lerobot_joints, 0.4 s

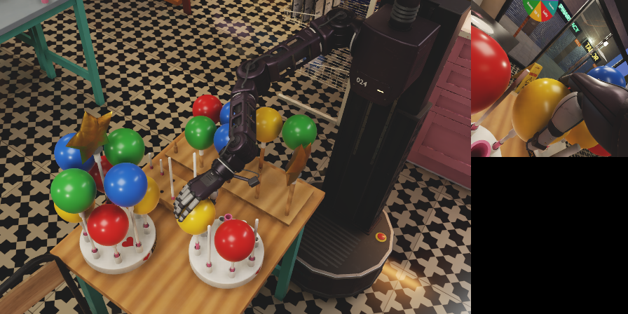R joints 73 24 -79 64 21 -54 66, 728 -133 228, 36 -9 -93, 92 -13 37, 81, tips 12 -13 102, 18 96 101, 2 93 104, -10 89 102, -24 85 87. Torso joints 690. Base. Camera 1220 364 1204, -53 -41 -74, -65 76 4
{"j1.pos": 73.0, "j2.pos": 23.6, "j3.pos": -78.6, "j4.pos": 63.9, "j5.pos": 21.1, "j6.pos": -54.1, "j7.pos": 66.3, "grip.pos": 100, "thumb_x.pos": 12.4, "thumb_y.pos": -13.5, "thumb_z.pos": 101.6, "index_x.pos": 18.1, "index_y.pos": 95.5, "index_z.pos": 101.3, "middle_x.pos": 2.5, "middle_y.pos": 93.0, "middle_z.pos": 104.2, "ring_x.pos": -10.4, "ring_y.pos": 89.1, "ring_z.pos": 102.4, "little_x.pos": -23.6, "little_y.pos": 85.1, "little_z.pos": 87.2, "t1.pos": 689.8, "forward.pos": 0.0, "left.pos": 0.0, "turn_left.pos": 0.0}

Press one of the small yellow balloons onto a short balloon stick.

{"j1.pos": 71.7, "j2.pos": 23.2, "j3.pos": -78.6, "j4.pos": 63.1, "j5.pos": 19.8, "j6.pos": -53.1, "j7.pos": 67.1, "grip.pos": 99, "thumb_x.pos": 10.4, "thumb_y.pos": 0.5, "thumb_z.pos": 104.6, "index_x.pos": 18.1, "index_y.pos": 84.5, "index_z.pos": 105.3, "middle_x.pos": 3.5, "middle_y.pos": 87.0, "middle_z.pos": 105.2, "ring_x.pos": -10.0, "ring_y.pos": 88.4, "ring_z.pos": 102.5, "little_x.pos": -23.6, "little_y.pos": 84.9, "little_z.pos": 87.3, "t1.pos": 689.8, "forward.pos": 0.0, "left.pos": 0.0, "turn_left.pos": 0.0}
